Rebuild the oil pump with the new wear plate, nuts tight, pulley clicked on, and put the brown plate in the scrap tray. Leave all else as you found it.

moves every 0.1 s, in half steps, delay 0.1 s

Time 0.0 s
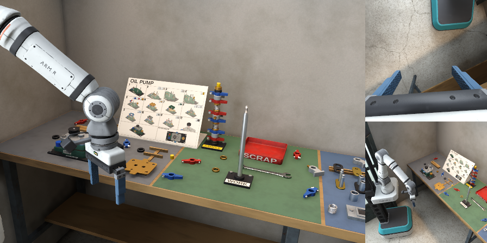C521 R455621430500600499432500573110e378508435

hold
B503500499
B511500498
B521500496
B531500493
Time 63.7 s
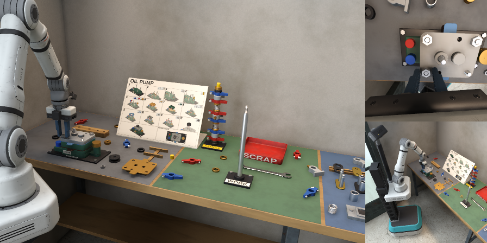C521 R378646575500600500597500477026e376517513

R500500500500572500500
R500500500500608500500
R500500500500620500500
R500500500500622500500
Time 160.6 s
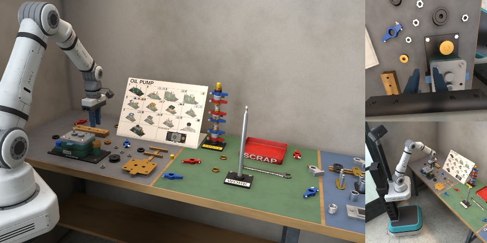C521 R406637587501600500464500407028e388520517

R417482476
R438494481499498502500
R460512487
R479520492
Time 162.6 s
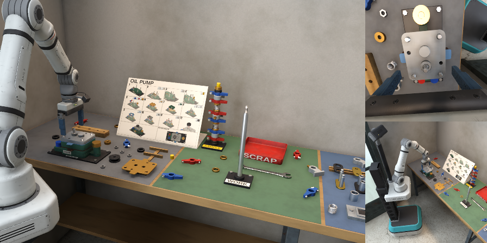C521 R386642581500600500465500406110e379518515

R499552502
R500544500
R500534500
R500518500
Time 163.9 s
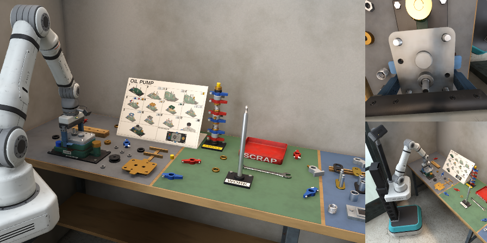C521 R386655581500600500465500406096e380523523

R500492500500500500490
R500480500
R500466500
R500458500
R500452500
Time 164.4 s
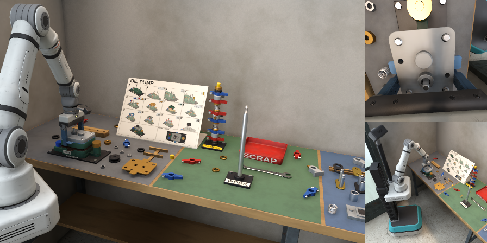C521 R386653582499600500465500406096e380522521

R500454500
R501454498
R501450498
R500446500
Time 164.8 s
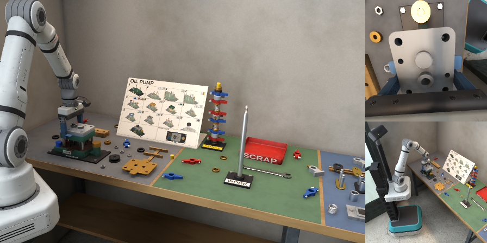C521 R386645582499600500465500406096e380519516

R498446499
R498458499
R501476498
hold
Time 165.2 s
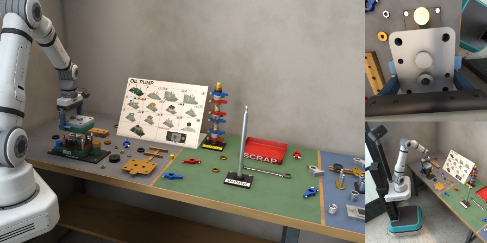C521 R386635582499600500465500406096e379515511

hold
R500494500500500497500
hold
hold
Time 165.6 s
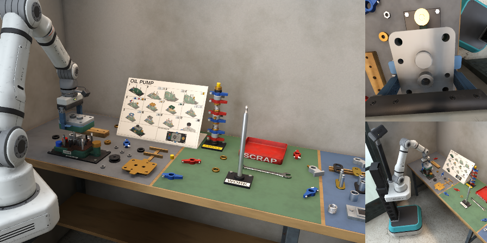C521 R386635582499600500465500406096e379515510

hold
R482494502
R460494509
R434494517
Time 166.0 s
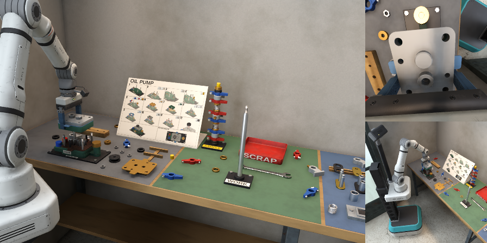C521 R384635582499600500465500406096e379515511

R416494522
R405494524
R400494525
R397492525
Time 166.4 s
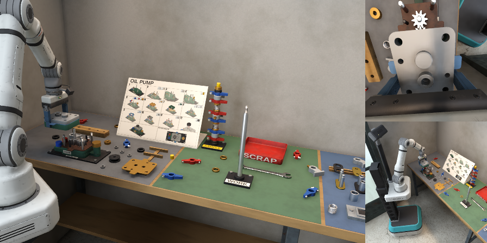C521 R366635587500600500465500406096e372517514

R398494524
R402496524
R408504524
R419524522
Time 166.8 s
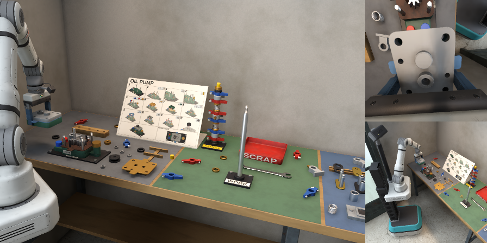C521 R345635593500600500465500406096e363520518

R435548516
R463570511
R485582504
R497584500
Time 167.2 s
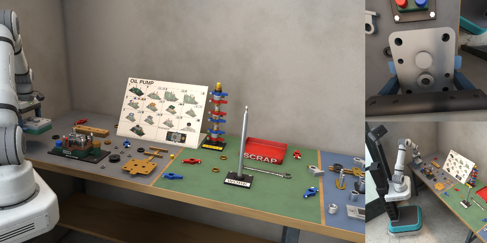C521 R334648596500600500465500406096e355527525

R503574500
R503554500500500497500
R504536498
R501524498
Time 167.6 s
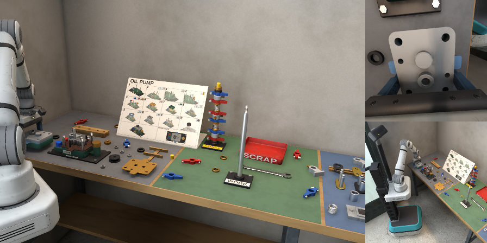C521 R334663596500600500465500406096e353535533

R501518498
R501508498
R501498498
hold
hold
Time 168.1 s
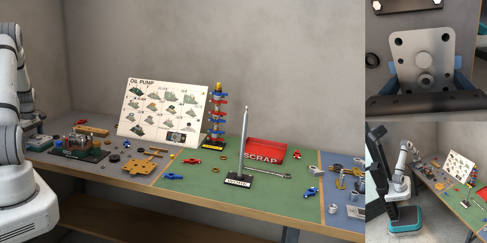C521 R334666596500600500465500406096e352538535

R501502498500500500514
hold
hold
hold
hold
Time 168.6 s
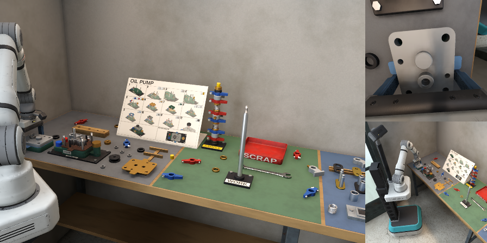C521 R334667596500600500465500406110e352538535

R500500500
R500498500
R500480500
R500458500
R500440500
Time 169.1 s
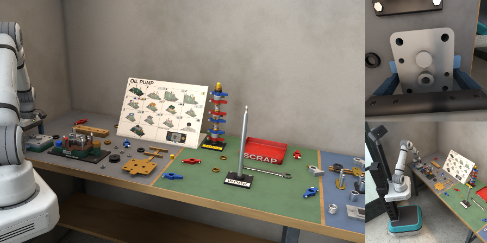C521 R334664596500600500465500406110e352538535

R501434498
R510442497
R520454492
R541468487
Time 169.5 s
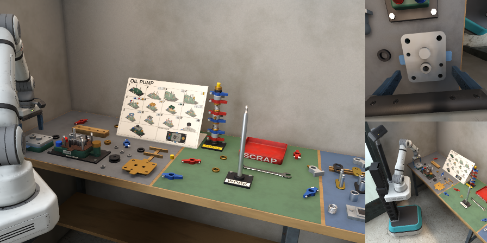C521 R335652595500600500465500406110e354531529

R561474482
R584474478
R599470474
R605468471
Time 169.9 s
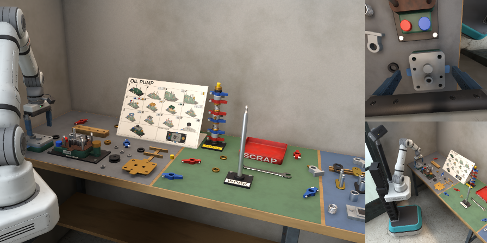C521 R349646591500600500465500406110e361525524

R607468470
R604470470
R604470470
R604468470
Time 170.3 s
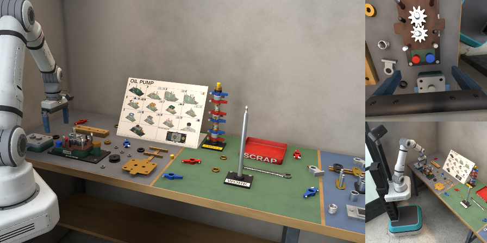C521 R371640585500600500465500406110e372519516

R603468472
R589474474
R570482480
R548500487
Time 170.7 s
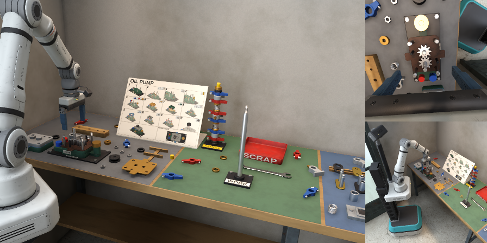C521 R390634579500600500465500406110e380515509

R530516492
R512518496
R503508500
hold
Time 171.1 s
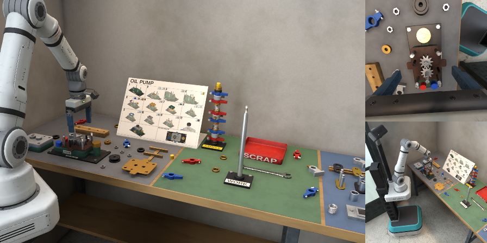C521 R396636578500600500465500406110e383515509

hold
R500500500500500500460
R500502500500500500460
R500502500500500500460
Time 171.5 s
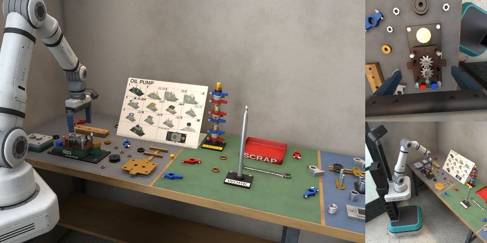C521 R396636578500600500465500406104e383515509

R500504500500500500460
R500504500500500500460
R500502500500500500460
R500502500500500500460
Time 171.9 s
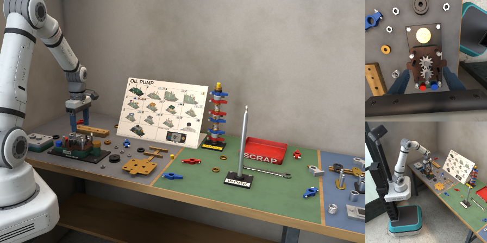C521 R396637578500600500465500406068e383515510

R500504500502500501461
R500516500
R500528500
R500542500
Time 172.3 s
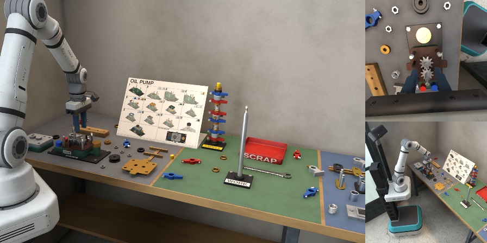C521 R396639578499600500465500406032e383516511

R500550500
R500546500
R500534500
R500518500
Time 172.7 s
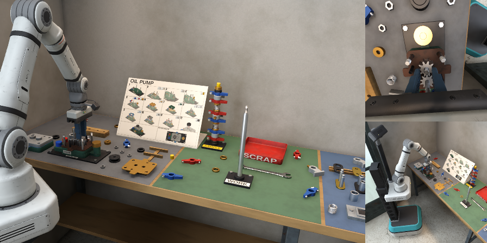C521 R396649578499600500465500406024e384519516

hold
hold
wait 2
R500500500498500499476
hold
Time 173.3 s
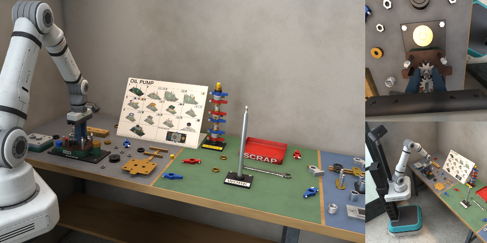C521 R396650578499600500466500406024e385520518

R500500500500500500500
hold
hold
hold
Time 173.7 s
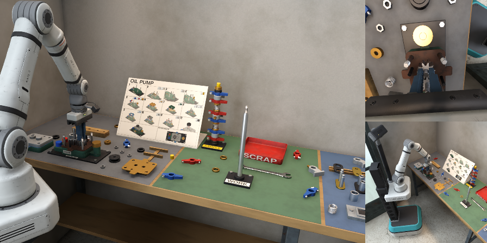C521 R396650578500600500465500406011e385520518

R500496500
R500478500
R500454500
R498436499
R500428497
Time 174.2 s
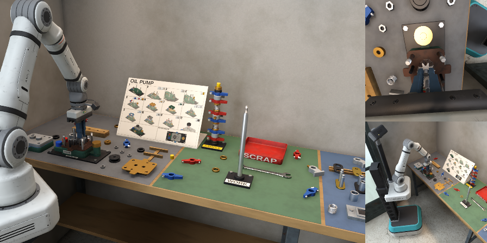C521 R396646578500600500465500406011e384518515

R498428499
R500432500
R496448509
R492466521
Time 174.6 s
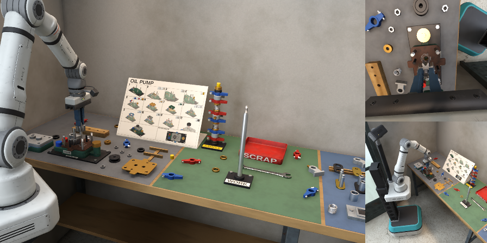C521 R396632578500600500465500406011e383513507

R486490541
R479508561
R470520584
R465524600
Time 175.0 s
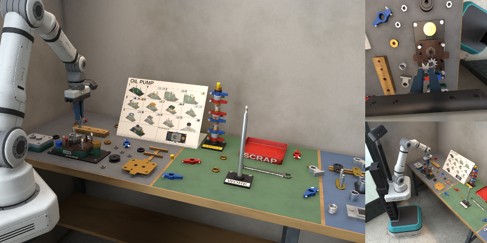C521 R393628586500600500465500406011e382515510

R464526607
R463526608
R462526607
R462526607
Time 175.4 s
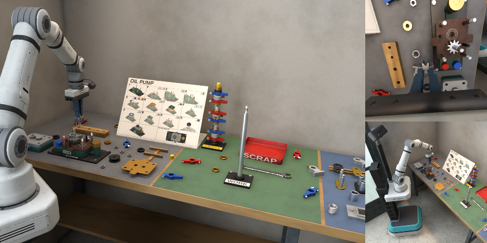C521 R386634607500600499465499406011e379527527

R462526607
R463526606
R467522592
R475520575
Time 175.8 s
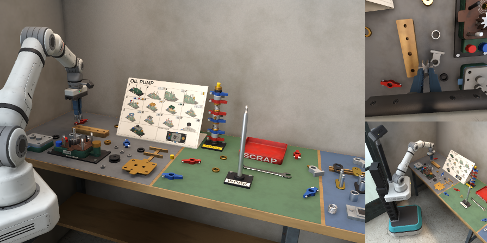C521 R378640629500600499465499406011e376544543

R483526552
R490532532
R495522514
hold
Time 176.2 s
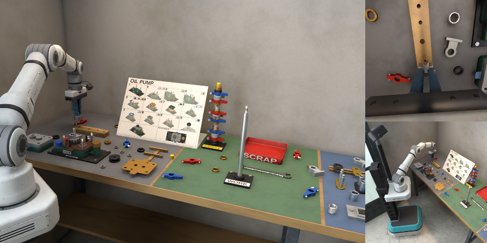C521 R374646641500600500465500406011e374558552

hold
hold
hold
R502508501
R502518504
